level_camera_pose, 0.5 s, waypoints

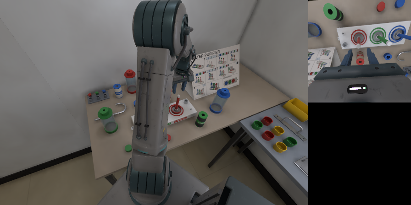R 134 545 566, 0 100 -1, -93 0 -38, 45. Base. Head -52 49. Camera 1610, 0 75 66, 100 0 0
R534636391500600499407500462045 B500500500 E500500

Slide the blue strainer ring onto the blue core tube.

R494658404502594467400500495069
